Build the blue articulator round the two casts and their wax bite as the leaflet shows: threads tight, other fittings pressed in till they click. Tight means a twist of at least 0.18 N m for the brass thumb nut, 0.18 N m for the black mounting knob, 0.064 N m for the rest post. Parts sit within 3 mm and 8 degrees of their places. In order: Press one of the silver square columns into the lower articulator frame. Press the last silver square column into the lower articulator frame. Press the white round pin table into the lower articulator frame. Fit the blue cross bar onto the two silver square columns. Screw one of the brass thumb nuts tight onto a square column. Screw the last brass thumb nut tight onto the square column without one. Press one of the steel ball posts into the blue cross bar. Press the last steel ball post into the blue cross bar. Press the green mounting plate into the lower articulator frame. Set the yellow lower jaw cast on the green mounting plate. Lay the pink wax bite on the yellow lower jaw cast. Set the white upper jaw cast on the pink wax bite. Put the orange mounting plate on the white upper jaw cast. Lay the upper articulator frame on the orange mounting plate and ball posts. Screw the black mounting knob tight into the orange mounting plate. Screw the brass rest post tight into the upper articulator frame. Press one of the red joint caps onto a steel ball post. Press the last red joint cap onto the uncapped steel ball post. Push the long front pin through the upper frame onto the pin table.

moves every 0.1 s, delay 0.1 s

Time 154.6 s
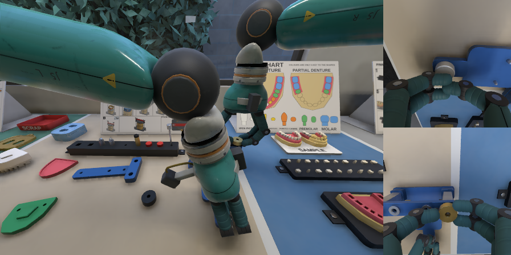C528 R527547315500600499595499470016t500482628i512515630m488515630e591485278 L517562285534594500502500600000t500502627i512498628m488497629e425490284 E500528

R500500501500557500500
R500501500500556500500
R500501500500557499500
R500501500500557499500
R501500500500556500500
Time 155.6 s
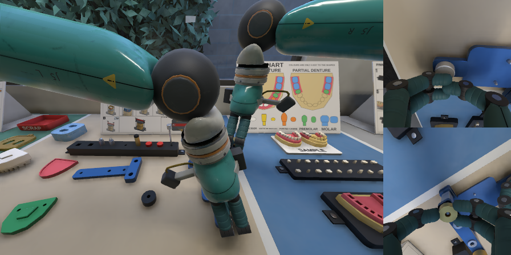C528 R527547316499600500425499434016t500482628i512515630m488515630e591494275 L517563285534594500502500600000t500502627i512498628m488497629e425490284 E500528

R500500499499557500500
R500500500500557500500
R500500500500549500500
R500500500500528500500
hold
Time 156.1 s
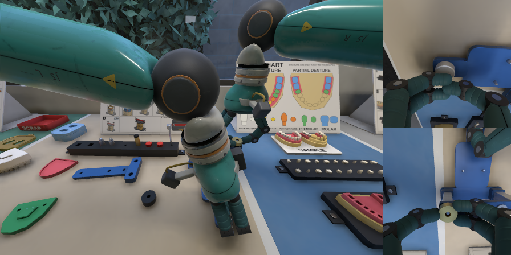C528 R527547315499600500400499506016t500482628i512515630m488515630e590498274 L517563285534594500502500600000t500502627i512498628m488497629e425490284 E500528

hold
R500500500500500500500
Rt500509496i500492496m500491496
Rt500503499i500497499m500497499
Rt500499500i500501500m500501500
Rt500498500i500502500m500502500
Rt500497500i500503500m500503500
R500501500t500496500i500504500m500504500
Rt500493501i500508500m500508500
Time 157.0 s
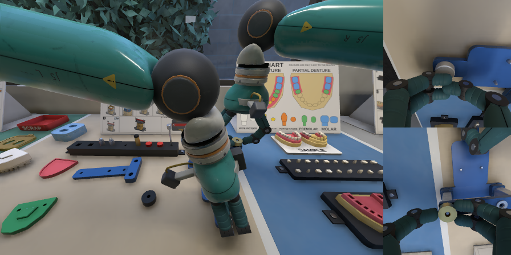C528 R527547315499600500400499506022t500479629i512518631m488518631e590498274 L517563285534594500502500600000t500502627i512498628m488497629e425490284 E500528

Rt500496500i500506500m500506500
Rt500498500
hold
hold
hold
R500500501500496500500
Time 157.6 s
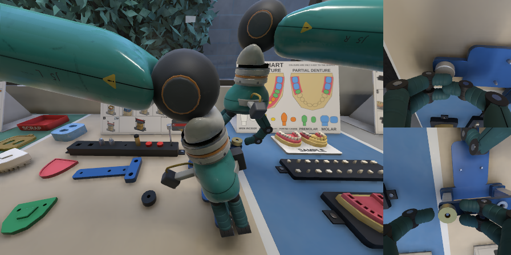C528 R527547315499600500400499507033t500474629i512524631m488524631e590498274 L517563285534594500502500600000t500502627i512498628m488497629e425490284 E500528

R500499501500477500500
R500498501500456500500
R500498500500445500500
R500499500500443500500
R500500501500443499500
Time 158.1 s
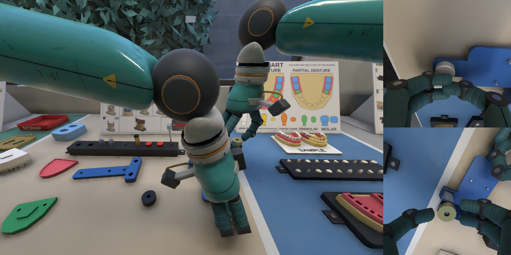C528 R527546315499600500424499436033t500474629i512525631m488524631e591494275 L517563285534594500502500600000t500502627i512498628m488497629e425490284 E500528

R500500502500444499500
R500500501499444500500 Li500504499
R500500500500443500500
R500500500500443500500
R500500500500443500500
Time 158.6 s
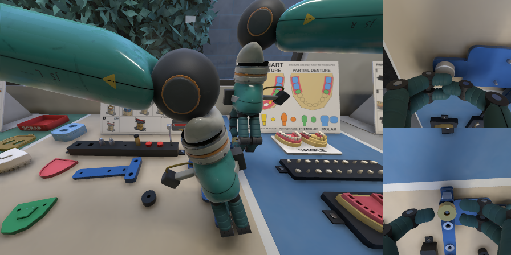C528 R527546315500600500519500402033t500474629i512525631m488524631e591489276 L517563285534594500502500600000t500502627i512498628m488497629e425490284 E500528

R500500501500444500500
R500500500500443500500
R500500500500444500500
R500500500500443500500
R500500500500443500500
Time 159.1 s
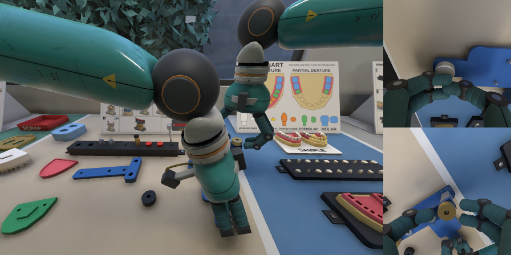C528 R527546315500600500598500478033t500474629i512525631m488524631e592486277 L517563285534594500502500600000t500502627i512498628m488497629e425490284 E500528

R500500500500443500500
R500500500500444500500
R500500500500443500500
R501500500500443500500
R501500500500443500500
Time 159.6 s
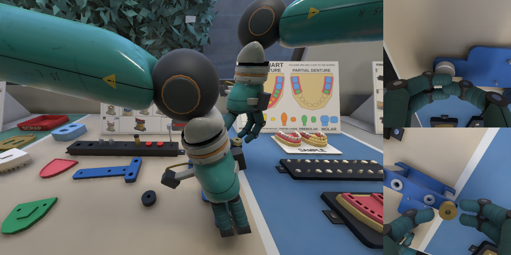C528 R527546315499600500574500567033t500474629i512525631m488524631e592483277 L517563285534594500502500600000t500502627i512498628m488497629e425490284 E500528

R500500500500443499500
R500500501500443499500
R500501501500443500500
R501502501499443500500t500506500i500496500m500496500
R501501500499444500500t500507500i500495500m500495500
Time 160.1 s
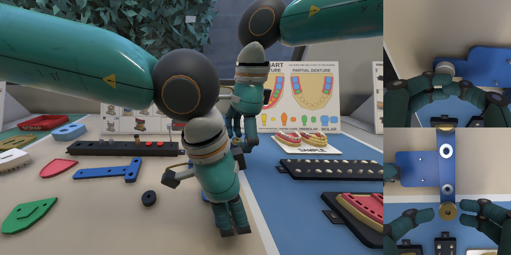C528 R527547315500600500478500597031t500475629i512524631m488524631e592480278 L517563285534594500502500600000t500502627i512498628m488497629e425490284 E500528

R500501500500447500500i500495500m500495500
R500501501500467500500i500495500m500495500
R500501501500488500500i500495500m500495500
Rt500499500i500495500m500495500
Rt500497500i500495500m500500499
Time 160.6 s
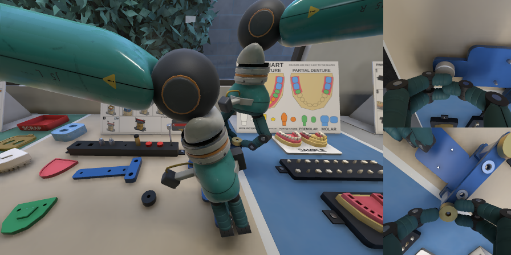C528 R527547315500600500433500574020t500480629i512517631m488517631e592480278 L517563285534594500502500600000t500502627i512498628m488497629e425490284 E500528

Rt500503498i500497498m500497498
Rt500510495i500494496m500493496
Rt500512494i500493495m500491496
Rt500508496i500494496m500493497
Rt500509496i500492496m500491496
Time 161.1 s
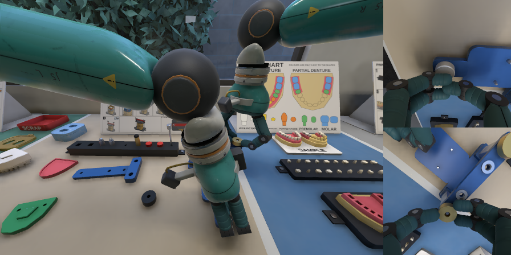C528 R527547315500600500433500574018t500481628i512516631m488517630e592480278 L517563285534594500502500600000t500502627i512498628m488497629e425490284 E500528

R501500500500509500500
R501500500500531500500
R500500500500550500500t500510496i500491496m500490496
R500500500500558500500t500511495i500490495m500489495
R500500500500559500500t500512494i500489494m500488494
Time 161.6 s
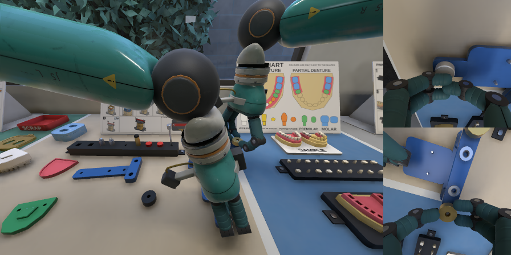C528 R527547315500600500501500600018t500482629i512516631m488517631e592481278 L517563285534594500502500600000t500502627i512498628m488497629e425490284 E500528

R500500500500558500500
R501500500500558500500
R501500500500559501500
R501500501500559501500
R501500501500559500500
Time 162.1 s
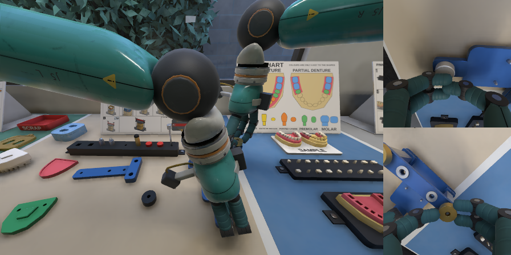C528 R527547315500600500584500555018t500482629i512516631m488517631e592483277 L517563285534594500502500600000t500502627i512498628m488497629e425490284 E500528

R501501500500558500500
R501501500500559500500
R501501500500559500500
R501501501501558500500e500510498
R501501500501549500500
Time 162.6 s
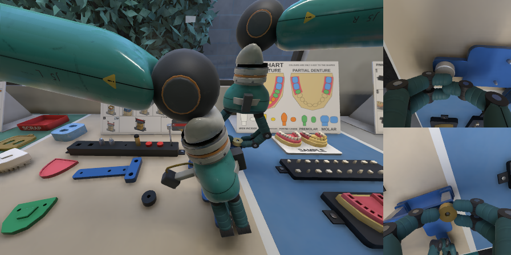C528 R527547316501600500587500451018t500482629i512516631m488517631e592487277 L517563285534594500502500600000t500502627i512498628m488497629e425490284 E500528

R501501500500528500500
hold
hold
hold
R501501500500511500500
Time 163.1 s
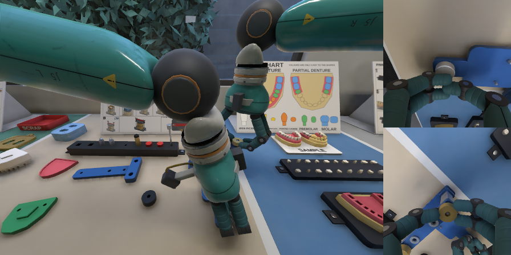C528 R527547316501600500573500431018t500482629i512516631m488517631e591488277 L517563285534594500502500600000t500502627i512498628m488497629e425490284 E500528

R501501500500524500500
R501501500500529500500
R501501500500529500500
R501500500500529500500
R501500500500529500500
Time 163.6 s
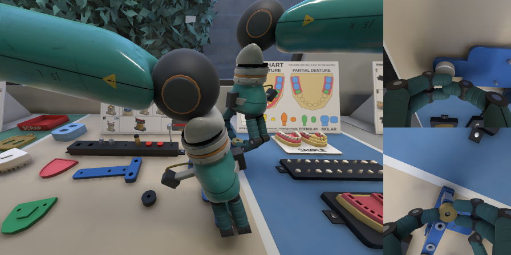C528 R527547315500600500531499405018t500482629i512516631m488517631e591490276 L517563285534594500502500600000t500502627i512498628m488497629e425490284 E500528

R501501500500529500500
R501501500500527500500
R501500500500517500500
hold
hold
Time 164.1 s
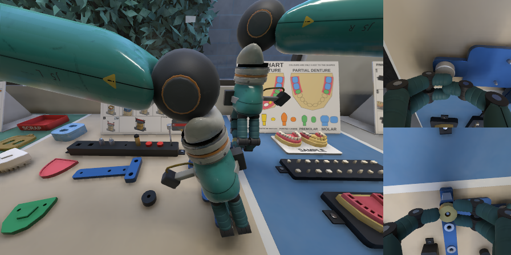C528 R527547315500600499494499400018t500482629i512516631m488517631e591491276 L517563285534594500502500600000t500502627i512498628m488497629e425490284 E500528

hold
R501501500500510500500
R501501500500521500500
R501500500500525500500
R501500500500525500500
